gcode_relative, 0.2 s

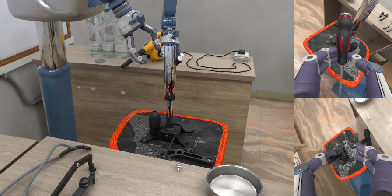R 509 -287 1079, 48 15 -86, -42 -83 -37, 60, tips 0 -39 145, 12 38 147, -12 38 147. L 480 119 915, 30 -70 -65, -79 -56 24, 17, tips 0 16 145, 12 -19 147, -12 -17 146. Camera 831 -1193 1364, -31 85 -42, 94 34 -2

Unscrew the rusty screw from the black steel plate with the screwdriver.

T1 G91 G1 X-2.7 Y21.5 Z-1.3 A-3.3 B-1.7 C13.7 S59.9
T2 G91 G1 X-14.4 Y-7.2 Z9.8 A-1.3 B-3.6 C-5.0 S2.8
